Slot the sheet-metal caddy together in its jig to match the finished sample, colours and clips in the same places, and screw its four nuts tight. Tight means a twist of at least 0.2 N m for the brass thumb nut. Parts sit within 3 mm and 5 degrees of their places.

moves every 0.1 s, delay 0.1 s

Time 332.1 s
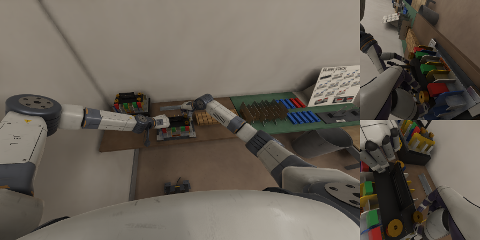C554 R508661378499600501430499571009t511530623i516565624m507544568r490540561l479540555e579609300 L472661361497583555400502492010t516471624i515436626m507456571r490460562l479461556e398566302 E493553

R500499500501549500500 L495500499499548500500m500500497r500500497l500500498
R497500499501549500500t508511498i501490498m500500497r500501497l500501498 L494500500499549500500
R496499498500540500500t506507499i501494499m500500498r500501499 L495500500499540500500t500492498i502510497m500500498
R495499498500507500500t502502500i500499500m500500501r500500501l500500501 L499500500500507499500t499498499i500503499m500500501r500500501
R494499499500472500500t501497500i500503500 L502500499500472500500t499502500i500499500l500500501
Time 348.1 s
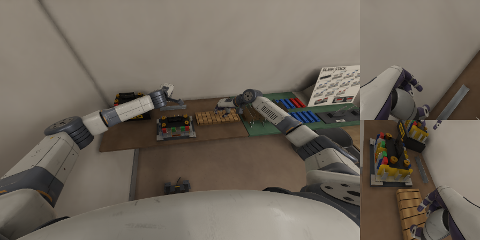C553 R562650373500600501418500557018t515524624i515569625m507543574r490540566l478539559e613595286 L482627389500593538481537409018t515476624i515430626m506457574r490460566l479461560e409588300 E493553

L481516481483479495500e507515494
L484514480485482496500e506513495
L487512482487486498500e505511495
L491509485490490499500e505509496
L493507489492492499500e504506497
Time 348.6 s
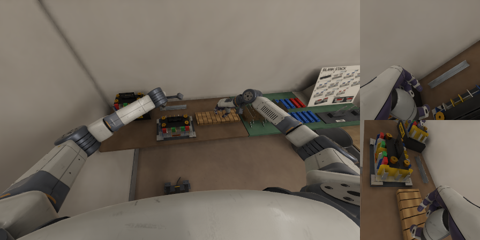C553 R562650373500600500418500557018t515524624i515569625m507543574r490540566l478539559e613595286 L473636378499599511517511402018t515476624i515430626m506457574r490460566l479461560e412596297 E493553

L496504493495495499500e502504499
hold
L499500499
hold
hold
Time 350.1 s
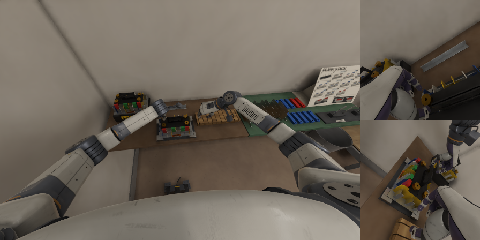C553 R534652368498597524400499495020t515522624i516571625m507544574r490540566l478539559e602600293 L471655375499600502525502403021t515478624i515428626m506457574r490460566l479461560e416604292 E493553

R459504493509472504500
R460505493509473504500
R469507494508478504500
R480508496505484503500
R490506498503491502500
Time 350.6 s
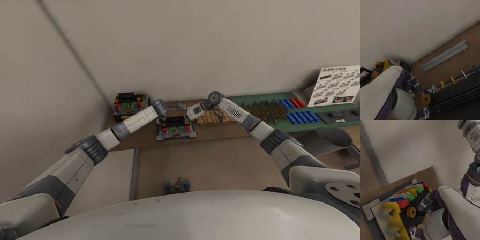C554 R513654365478591535414498450020t515522624i516571625m507544574r490540566l478539559e590604299 L471655375499600502525502403021t515478624i515428626m506457574r490460566l479461560e416604292 E493553

hold
hold
hold
hold
R500504499 L499504500
R499508499499500500500 L499509500
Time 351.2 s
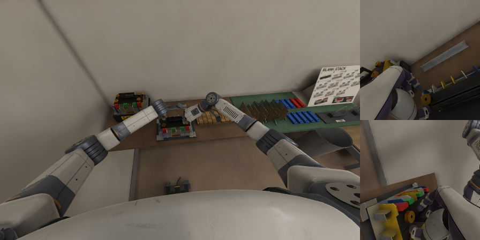C553 R510655365473590535418498443020t515522624i516571625m507544574r490540566l478539559e588605300 L471655375499600502524502403021t515478624i515428626m506457574r490460566l479461560e415604293 E493553

R499511499 L500512500
R500511499i499499500 L500511500i500501500
R500509500t500505500i500495499r500500499 L500508500t500495500i500506499m500500499r500500499l500500499
R500505500t500504501i500495500r500500501 L500505500t500496500i499505500m500500501r500501500l500501500
Ri500495500 Lt500496500i499505500m500500501r500500501
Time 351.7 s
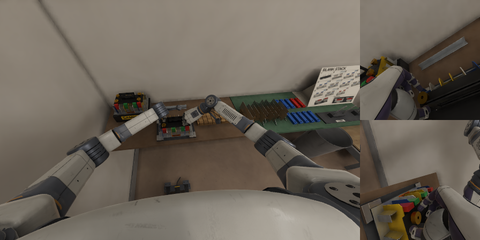C554 R510660364473590534418497443019t515523624i515570625m507544574r490540566l478539559e586607299 L471660375500600502525502403019t515477624i515430625m506457574r490460566l479461560e416606291 E493553

Rt500504500r500500501 Lt500497500i500504500r500500501
Rt500505500i500495500 Lt500497500i500506500
Rt500506500i499500500 Lt500497500i500501500
Rt500502499i500497499 Lt500498500i500504499r500500499
Rt500506498i501492498m500500499r500500498l501500499 Lt501493498i502508497m500500498r500500498l500499498
Rt501510497i502487497m500500497r500500497l501500497 Lt501489497i502513496m500500497r500500497l501500497
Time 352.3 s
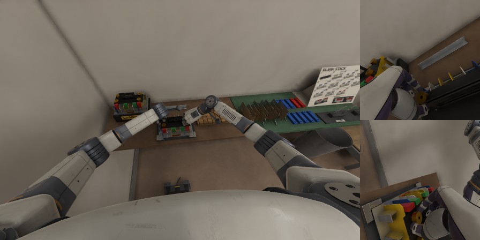C553 R510661364473590534418497443011t515528625i515567626m507544574r490540566l478539559e586607299 L471660375499600502524502403013t515473624i515434626m506457574r490460566l479462560e417606291 E493553

Rt501512497i502486496r500500497 L500500500500501500500t501489497i502513496m500500497r500500497l501499497
R500500500500499500500t501513497i502486496m500500497r500500497 L500500500500508500500t501488497m500500497r500500497l501499497
R500500500500501500500m500500497r500500497l500500498 L500500500500517500500m500500497r500500497e484493500
R499501500500518499500m500500497r500500497l500500498 L500500500500530500500m500500497r500500497l500500498
R498501499500536499500m500500497r500500497l500501498 L500500500500541500500t501489497m500500497r500500497l500500498
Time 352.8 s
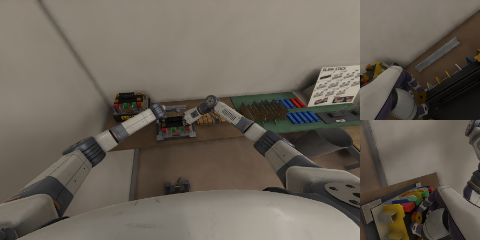C553 R510661364474590535416497445010t515529624i515565625m507544569r490540562l479540556e586607299 L470660375499600502507502400011t515471624i515436625m506456570r490460561l479460555e414605291 E493553

R497500498501542500500e514516471 L500500499500544500500
R497500499501541501500m500500497r500501497l500501498 L500501499500542499500m500500497r500499497l500499498
R497500500501540501500e493523473 L500500500500540499500
R497500500501537501500m500500497l500501498 L500500500500536499500t499490498i502513497m500500497l500499498
R497500501501535500500m500501498r500501499l500501498 L500500500500535499500e504485512
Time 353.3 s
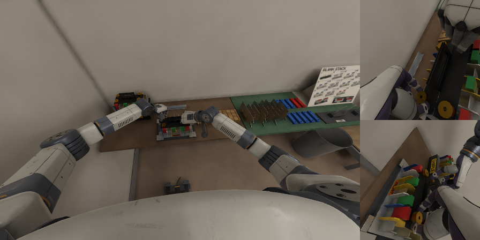C554 R509661364504590543401498514010t514529624i515564625m507544565r490540558l478541553e590615286 L470661375501600502438502422010t516471624i515435625m506456565r490459558l478459552e403595293 E493553

R498500501500535500500 L500500500500535500500m500499498r500499499l500499499
R498500502500536500500 L500500500500535500500
R499500501501530499500t502509498i501491498 L500500500499529499500t499493498i501509497
R501500500501505499500t500502499i500497499 L500500500500505500500t500498499i501503499m500501500
R502500499500480499500t500498500i500501500 L500501500500480501500t500501500i500499500m500501501r500501501l500501500
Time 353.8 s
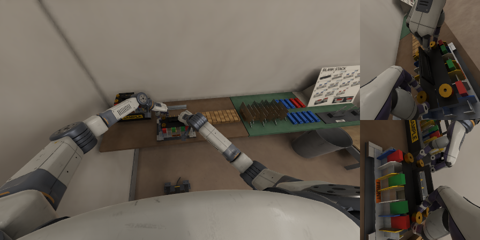C554 R509661364526590535423497564010t514529624i515565625m507545563r491541557l478542551e573628276 L471661375503600501406503465011t516471624i515435625m506455563r490458557l478458551e410592299 E493553

R504500499500466500500t500497500i500503500 L500501499500467500500t500503500i500496500
R504500499500464500500t499496500i500503500 L501500499500465500500t500503500e485506488
R503500500500465500500 L501500499500466500500e495519485
R502500500499463500500e522472525 L501500500500464499500e505529482
R504500501499460501500t500499500m500499504r500500502l500500502 L500500501501460500500m500500504r500500503l501501502
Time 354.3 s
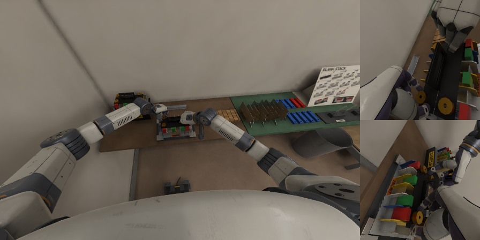C554 R509661364504590544401499512017t514525624i515569625m507545563r491541557l478542551e589617285 L470661374501600501440501420016t516475624i515431625m506456564r490459557l478459551e403595294 E493553

R504500501499457501500t501500500m500500506r500499504l500499503 L501499501501457500500t500501500m500500506r500501504l501501505
R504499503500455501500m499500506l501497504 L502499501501454500500m500500506l500500504
R502499503500452501500t501506500i500494500m499500508r499499507l501498507 L501500501500452500500t499496500i500505500m500500507r500500506l500501506
R502499503499450501500 L500500501500451501500t499496500i500505500
R500498502499464501500i500494500r500500504 L500500500500465501500i500505500
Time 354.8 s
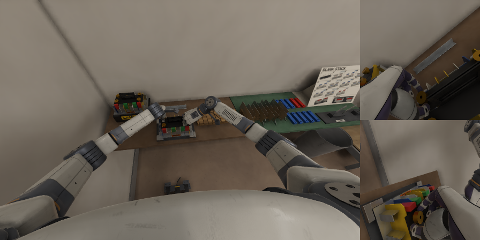C553 R510661364472590533422499438013t515527624i515567626m506544572r490540564l479539557e587606299 L470660375500600502515502401014t515473624i515433625m506457572r491460564l478461558e414608289 E493553

R499498501500501501500t500504500i500499500m500500501 L501501499500501501500t500502500i500505500
R498500498500533500500t500504499i501494498m500500499 L500500499500533501500t501499500i500503500e471490498
R498499496500546500500t501508498i502488497m500500497r500501498l500500498 L499499498500547501500t501492498i501506498m500500498r500500499l501500499
R496498497500547500500t502511496i503483495r500500497e524516468 L500500498499549500500t501486497i502510496m500500497r500500497l501500497
R496499498500545501500i502485496m500500497l501500497e510521468 L501501500499546499500i502513496m500500497
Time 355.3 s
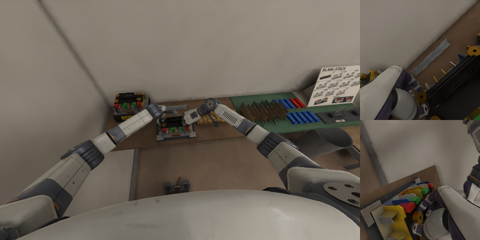C553 R510661364482590539408499460010t514530624i515565626m506544573r490540565l479539559e589607297 L470661375499600503489502401011t516471624i515434626m506457573r490460565l479461559e412607289 E493553

R496499499501544501500t502512496m500500497r500500497e500524470 L501500500500544499500i502515496m500500497r500500497l501500497
R497498500501540501500m500500497r500500497l501501498e490524474 L501499499500540499500i502514496m500500497r500500497l501499497
R497498500501538501500t502512497m500500497r500500497l500500498 L500500499500538499500m500500497
R497498501501537500500 L500500500500536500500m500500497r499500497l500500498
R497498501501537500500m500500497r500500497l500500498 L500499500500537500500m500500497r499500497l500500498
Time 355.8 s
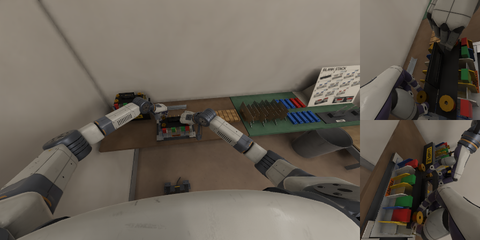C554 R509661364512590541405498532009t515530624i515565626m506544568r490540561l479540555e587619283 L470661375501600502425502434010t515471624i515435625m507457569r491460560l480460554e404596293 E493553

R498498501501537500500t502511497i502488496 L500499500500536499500t500490498i502512497r500500498
R499498500501516500500t501505499i501494499m500500499r500500499 L500499500500516499500t500496499i501506499m500500499r500499500e510496508
R501498499501487499500t500499500i500501500m500500502r500500502l500500501 L500499500500487500500t500501500i500499500m500500502r500500502l501500501
R503498498501467499500t500497500i500503500r500500502 L500500499500468501500t500502500i500497500e480504487
R503499499500462500500t499496500i500504500 L501500498500462500500t500503500i500497500r500500501e486516481
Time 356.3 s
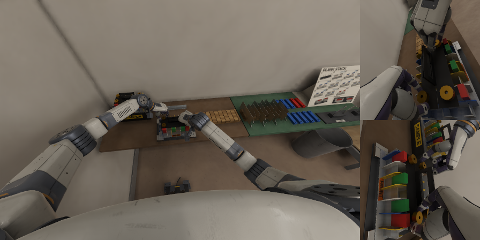C554 R509661364520590539413498550011t516529624i515566626m506544567r491540560l479540554e577626277 L470661375501600501413502450012t515472624i515434626m507457567r490460560l479460553e409594297 E493553

R503500499499461500500e533469526 L502500499500462499500i500498500e498527478
R504501500499459500500 L500500500500459499500e507530480
R504501501499458501500m500500502r500500502l500500502 L500500501501458500500i500499500m500500502r500500502l500500502
R505500503499456501500l500499504 L500500501501455501500r500500503
R504499503499453501500m500500502 L501500501501453501500t500501500m500500502r500500503
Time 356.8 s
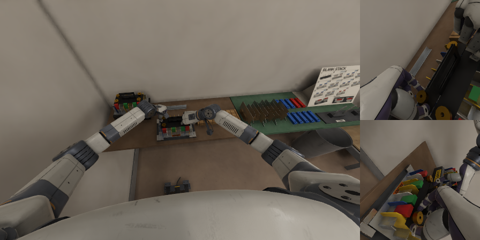C553 R510661364490590542402499480016t515525624i515570626m506544569r491540561l479540556e592611290 L471661375501600502468502405016t515475624i515431626m507457569r491460561l479460555e408605288 E493553

R502499503500451501500t500505500i500493499m500500505r499500504l500500503 L501500501500451501500t500495500i500506500m499500505r499500504l500501504
R501499503500451501500i500497499 L501500501500451500500t500496500
Rm500500503 L501500500t500496500i500506499l500500503
R498499500499508500500t500504500 L501501499500508501500e492497500
R497500497499537499500t500503499i500495499 L500500499500537502500t501493499i501508498m500500498r500499499l500499499
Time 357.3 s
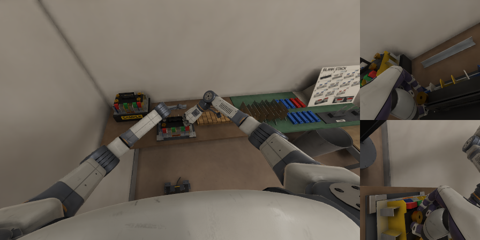C554 R510661364466590528434498425011t515529624i515568625m506544574r490540566l478540559e581603305 L471661375500600502533502406012t514473625i515435626m506457574r490460566l479461559e424613286 E493553

R497499496500547500500t501507498i501489498m500500497r500501498l501500498 L499499498500547501500t502488497i502512497m500500497r500500497l501500497
R496499496500547501500t502511497i502485497r500500497e520518466 L499500499499548500500t500486496i502513496m500500497l501500497
R496499498500546501500t502512497i502487497m500500497l501500497e507523467 L499501500499547499500t500489497i502514496m500500497r500500497
R496499499501544501500t502513496i501487496m500500497r500500497e495526470 L499500500500545499500i502515496m500500497r500500497l501500498
R496499500501541501500m500500497r500500497l501500498e485527473 L499500499500542499500t499489497i502514496m500500497l500500498
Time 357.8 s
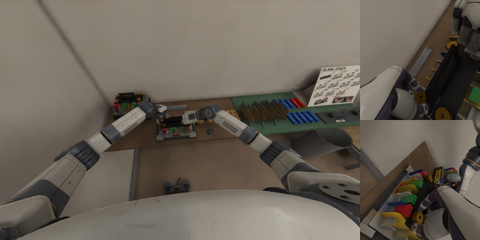C554 R510661364497591542400498495010t515530624i516566625m507544571r490540563l479540557e591612290 L471661375500600502454502411011t516471624i515435626m506457571r490460562l479461556e409606288 E493553

R496499501501540501500m500500497l501500498e473530474 L499500500500540500500m500500497r500500497l500500498
R496499501501540500500i502487497m500500497r500500497l500500498 L499500500500540500500m500500497l500500498
R496498502501541500500 L499500501500540499500m500500497r500499497l500499498
R498498501501527500500t501507498i501493498m500500499r500500499 L499500501499526499500t500494498i501508498m500500499r500500499l500500499
R500499500501496499500t500501500i500499500m500500501r500500501l501500501 L499500500500496499500t500499500i500501500m500500502r500500501l500500501
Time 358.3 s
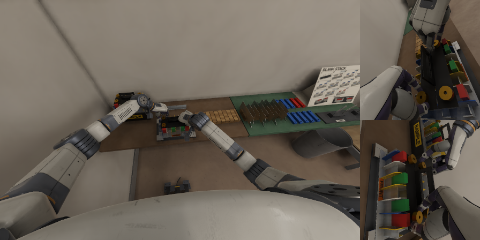C553 R509661364524590536421497561010t516530624i515566626m507544566r490540559l479540554e577626277 L470661375502600501408502461011t516471624i515436626m506456566r490460558l478460553e410598295 E493553

R502499499500469499500t500498500i500502500m500500502 L500500499500470500500t500502500i500498500m500500502e484510484
R503499499500459499500t500497500i500504500r500500501 L501500499500460500500t500504500i500496500e490522476
R504500500500458500500t499498500 L502500500500458500500t500504500e503530476
R504501500499458500500i500501500e525468529 L500500500500457500500t500502500i500497500m500500501r500500501
R505501502499458500500t499498500m500500502r500500502l500500502e511475526 L500500501500457500500m500500502r500500502l501501502
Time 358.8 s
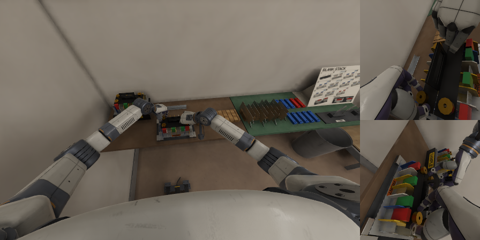C553 R509661364503590544400499510015t516527624i515570625m507544568r490540560l479540555e589616285 L470661375501600502442502419016t516475624i516431626m506456568r490460560l478460554e409605289 E493553

R504500502499457501500 L501500501501457500500m500500502r500499503l501501503
R503500502499455501500t500498500m500500502r500500502l500499502 L502500500500454500500m500499503r500499503
R501498502499464501500m500500502r500500502l500500502 L501499500500462500500i500501499m500500502r500499503l500500502e528512499
R500499501499481501500r500500502l500500502 L501500500500480501500m500500502r500500502l500500502
R499500500m499500502r500500502 Lm500500502r500500502
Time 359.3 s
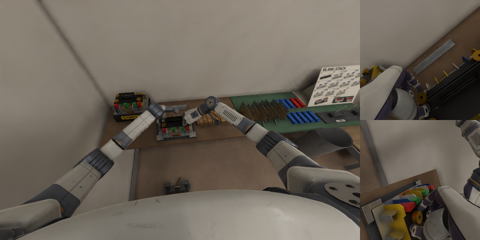C554 R510661364474590535417498444016t515525624i515569626m507544571r490540564l479539558e588607298 L470660375500600503509502400017t516475624i516430625m506456571r490459564l479461558e419614284 E493553

R498500499500499500500m499500502 Li499500500m500500502l500500502
R499499500r500501501 Lm500500502
R501500501500489500500t500504500i500494500m500500502r500501501l500500501 L501500499500490500500t499496500i499503500m500500502
R502501502500470500500 L501500500500472500500i500504500
R501500502t500504500i500494500 L501501500500478500500t499496500i500504500
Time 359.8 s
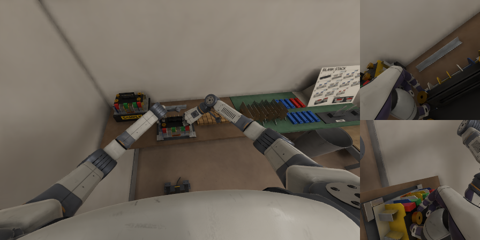C553 R510661365469590531425498433014t515526624i515567626m506543573r490540566l478539559e585606301 L470660375499600502522503402015t515473624i515432625m506457574r490459566l478461560e422615284 E493553

R499500501500510500500t500501500i500497499 L500501501500510500500t500501500i500504500
R498501498500537499500t500505499i501493498m500500499r500500499l501500499 L499501500500537501500t501498500i501502500e465492498
R498500496500547499500t501509497i502488496m500500497r500500497l501500497 L498500498500548500500t501492498i501506498m500500498r500500499l501499498
R497499497500547500500t501511497i502485496e522515468 L499500499500548500500t501486497i502510497m500500497r500500497
R496500499500546501500i502486496m500500497r500500497l501500497e509521468 L500500500500546499500t500489497i501512497m500500497l501500497
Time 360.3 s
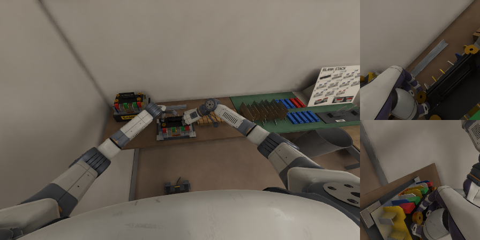C553 R510661364484590539407499463011t515528624i516565625m506544572r490540564l479539558e589607297 L470661375500600502484502401010t516470624i515434625m506456573r490459565l479461559e417613285 E493553

R497499500501545502500t502512497m500500497r500500497l500500498e497525470 L500500500499544499500i502513497m500500497r500500497l501500497
R497499500501543501500m500500497l500500498 L500500500499543499500t500490497m500500497r500500497
R497499501501541500500m500500497r500500497l500500498 L500500500500541499500m500500497r500500497l500500498
R497499502501541500500 L500500500500541499500m500500497r500500497l500500498
R498499502501542500500i501488497m500500498l500500498e450530473 L500500501500541499500i501511497
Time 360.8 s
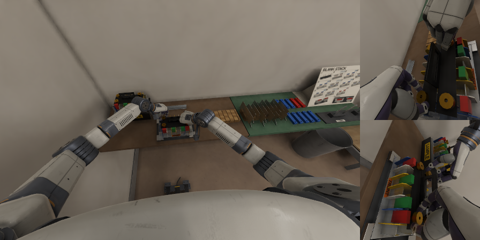C554 R509661364515590540408498539010t515528624i516564625m506544568r491540560l479540554e585620282 L470661375501600501420502440010t516470624i516435625m506456568r490459560l479461555e408602291 E493553

R500499501501522500500t501506499i501494499m500500499l500500499 L501499501500521499500t500496499i501506498r500500499
R502499500501489499500t499500500i500500499m500500501r500500501l500500501 L501500500500489500500t500501500i500499500m500500502r500500502l500500501
R504500499501466499500t500497500i500502500 L500500499500467501500t499502500i500497500m500500502r500500502
R504500499500460500500t499497500i500503500 L501500499501460500500t500502500i500497500
R504500499499459500500 L501500500501460500500
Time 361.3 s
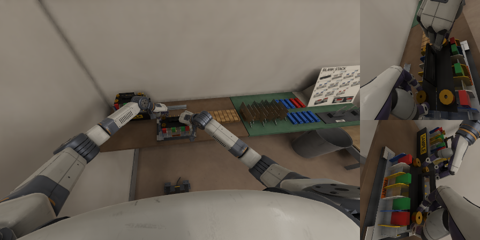C553 R509661364515590542407498537013t515527624i516567626m506544568r491540560l479540554e581623280 L470661375501600501422501437013t515472624i516432625m507456569r491460561l479461555e409601293 E493553

R504500500499458500500t500499500e524468529 L501500500500459499500
R505500501499458501500e510475526 L500500501500458499500e513522487
R504500502499456501500e496482526 L501499501501456500500t500501500m500500502r500500502l500500502
R504500502500453501500t500501500i499498499m500500505r500500504l500500503 L501499500501453501500t499500500i499499500m500500505r500500504l500500504
R502499503500451501500t500505500i499499499m500500506r499500506l500500505 L501500500500452501500t499496500i499503500r500500505l500500504
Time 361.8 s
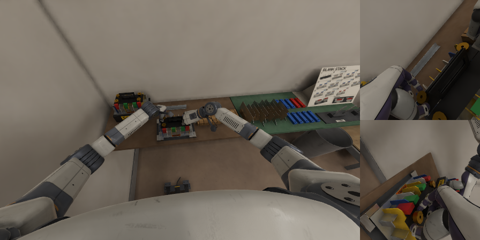C553 R510661364483590540407499463016t515525624i516568626m506544568r491540560l479540555e591609293 L470661375500600502486502401015t516474624i516432625m507456570r491460562l479461556e412609286 E493553

R501499503499451501500i499499500 L500501500500452500500t499496500
R500498502499475501500i500501500 L500500500500475501500i500504500
R498499499499512501500t500499500i501500500 L500501500500513501500t500502500i500504500e488495501
R497500496500538500500t500504499i501495499r500500499l501500499 L500500500499539501500t501498500i501502500
R497499496500547500500t501509498i501490498m500500497r500500497l501500497 L499499498500547500500t501492498i501506498m500500499r499500498l500500499
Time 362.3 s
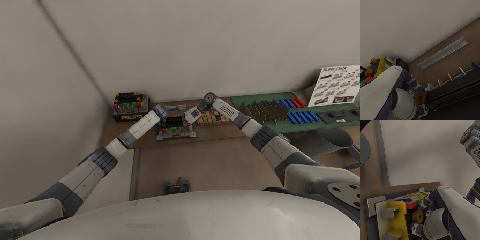C554 R510662364471590532423498436013t515528624i516569625m506544574r490540566l478540560e583605302 L470661375499600503517503402013t515474624i515435625m507456574r491460566l479461559e423614285 E493553

R496498497500547500500t501512497i501488497e521516468 L500500499500548500500t501486497i502510497m500500497r500500497l501500497
R495499499500545501500m500500497r500500497l501500497e507521470 L499501500499547499500t500487497i502513496
R495499500501544501500t502511497i501489497m500500497r500500497l501500498e496525471 L499500501499545499500i502514496m500500497r500500497
R495498500501542501500m500500497l500500498e484528472 L499500500500543499500m500500497r500500497l500500498
R495498501501541501500m500500497r500500497l500500498 L499500500500541499500m500500497l500500498
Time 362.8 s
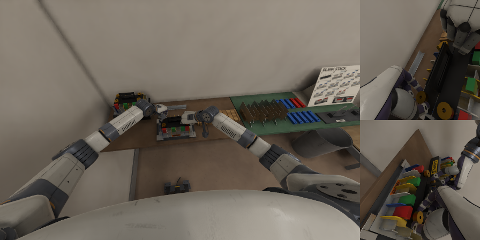C553 R509661364504590543401498512009t515531624i516566625m507544569r490540561l479540555e590614287 L471661375500600502440502420011t516471624i515435625m507456570r490460562l479461556e408604288 E493553

R496498502501541500500m500500497l500500498 L499500501500540499500i502512497m500500497r500500497l500500498
R497498503501541500500 L499500501500540499500t499489497
R499498502501521500500t500505499i500495499m500500499 L500499501500521499500t500495499i501506499r500500499
R501499500501487499500t499500500i500501500m500500502r500500501l500500501 L500500500500488499500t500501500i499500500m500500502r500500501l500500501
R503499499501464499500t500498500i500502500 L501500500500465500500t500502500i499498500m500500502e484514481
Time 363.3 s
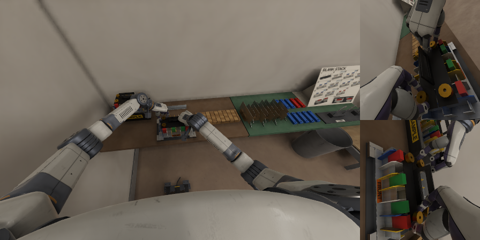C554 R509661364524590535420497560010t515530624i515566625m507544566r490540559l479540553e574627276 L471661375502600501408502461011t516471624i516434625m507456567r491460560l479460554e413598296 E493553

R504499499501458500500t499498500i500502500 L501500499500459500500t500503500i500497500
R504500500500459500500i500501500e533466528 L501499500500459500500r500500501e497517483
R504501501499459500500e520470528 L500500501500459499500t500503500i500499500m500500501r500500501l500500501
R504501502499458500500e508475527 L501500501500458499500m500500503r500500502l500500502
R504500503499456500500i500498500e494481528 L501500501500456500500m500500504l501501502
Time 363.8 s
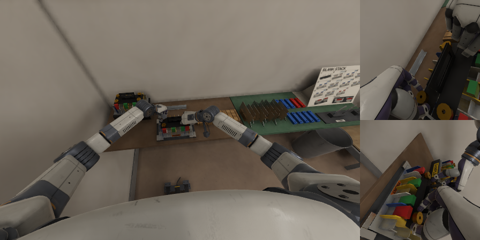C553 R510661364495590543400499492013t515527624i515568625m507544568r490540560l478540554e592613288 L470661375501600502458502409016t515475624i515431625m507456569r491460561l478460556e408606287 E493553

R503499503499453501500t500502500i499499500m500500506r500501506l501499505 L501500500500454501500t500497500i500502500m499500504r499500504l501501504
R502499502499450501500t500505500i499501500 L501501500500451501500t500495500i500505500
R502499503499452501500i500501500 L501500500500452501500t500495500
R500499501499478501500t500501500i500498500 L501500500500478501500t499500500i500505500m500500501
R497499499499516501500t500505498i501493499m500500499r500500499l500501499 L500501500500516501500t501496499i500504499
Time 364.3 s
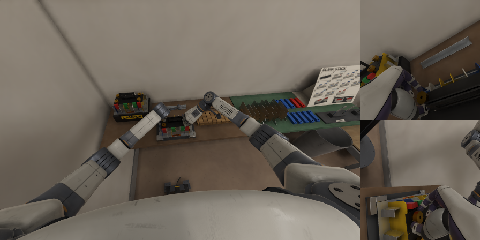C554 R510661365465590527436498423011t515530625i515570625m507544574r490540566l479539559e581604304 L471660375500600503535503406013t515472625i515433626m506456574r490460566l479461560e425615285 E493553

R497500496500540499500t501509497i502488498m500500497r500500497l500500497 L498501499499541501500t501492498i501508498m500500498r500499498l500499498e462490498
R496499496501547500500t502511497i502488497l501500497 L498500497500548500500t500485496i501510497m500500497r500500497l501500497
R495499497501546501500t502512497i501488497m500500497r500500497l501500497e520516468 L498500499500547500500i502511496m500500497l501500497
R495499498500544501500m500500497r500500497e507520470 L498500500499545500500t498487497i502513496m500500497r500500497l501500497
R495499499500543501500t502513496m500500497l500500498e495524472 L498500501499543500500m500500497r500500497
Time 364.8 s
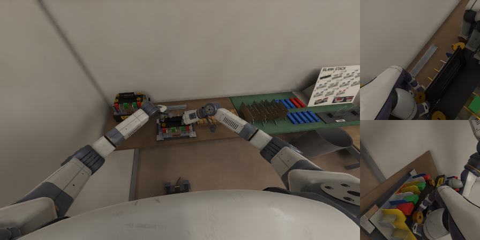C553 R510661364491590542402498482009t514531624i515566625m507544570r490540562l479539556e591609293 L471661375500600502466502406009t517470624i516436625m506456571r490460563l479461557e412610285 E493553

R495498500501541501500m500500497r500500497l500500498e483527473 L498500501500541499500m500500497l500500498
R495498500501540500500e471531473 L498500501500541499500t497488496m500500497r500499497l500500498
R495498501501540500500m500500497r500501497l500501498 L498500502500541499500
R496498502501541500500t502512497r500500498 L498500502500541499500i501512497m500500498r500500498l500500498
R498498501501521500500t501506499i501495499m500500499r500500499 L499499502500520499500t499494499i501506499m500500499r500501500l500500499
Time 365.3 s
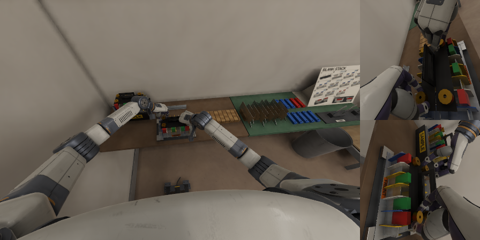C553 R509661364521590538415497552009t515531624i515567625m507544566r490541558l479540553e581623279 L470661374501600501412502453010t517471624i516436625m506456567r490459559l479461554e409600293 E493553

R500499500501488499500t499500500i500501500m500500502r500499501l500499501 L499500502500487500500t500500501i500500499m500500501r500501501l500500501
R502499500500464499500t500498500i500502500 L500500501500465500500t500502500i500498500e485514481
R503499500500459500500t499497500i500503500 L500500501500459500500t500504500i500496500e490519479
R504500501500459500500 L500500501500459499500i500498500
R504502501499459500500e521469528 L500500501500459500500
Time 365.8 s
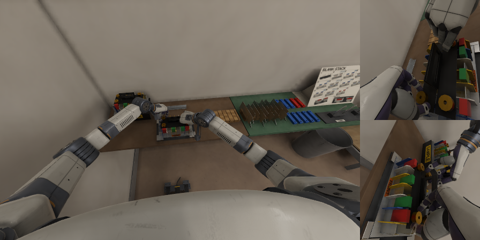C553 R509661364507590543402498521013t515528624i515569625m507544567r491540559l478539553e587619283 L470661375501600501433502426015t517474625i516432625m506456567r490460560l478461554e408603290 E493553

R504501502499458500500i500499500e507475526 L500500500501458500500t499501500i499500500m500500503r500500502l501500502
R504500502499455500500t500498500m500500502r500500502l501500502e493482527 L501500500501455500500m500500505l501501502
R504499502499452500500t501503500i500498500m499500507r500500506l500500506 L501500500500453500500t498497500i499501500m500500506r500499506l500500505
R502499503499451501500t501506500i500495500r500501507l500500506 L501500501500451500500t499494500i500505500l500500504
R501500503499452501500i500499500 L501500501500453501500
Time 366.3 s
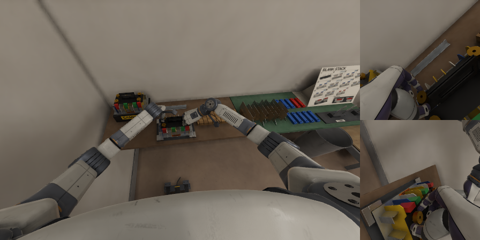C553 R510661364476590536416499446013t515528625i515569625m506544572r491539563l479539557e589607297 L470660375501600502505502400015t516474625i515432625m506457573r490460564l479461558e416613285 E493553

R499499502499478501500t500501500i500499500 L501501500500479501500t499500500i500505500r500500501
R497500499499515500500t500505498i501495498r500500499l500500499 L501501500500516501500t501498499i500502499
R497501496500540499500t499509497i501489497m500500497r500500497l501500497 L499501499499540501500t501492498i500506498m500500499r500500499l500500499
R496499496501547500500t501512496i502486496 L499500498500548501500t501486497i501509497m500500497r500500497l501500497
R496499497500546501500t502513496i501488497m500500497r499500497l501501497e520516469 L500500499500548500500t499486496i502513496e464480506
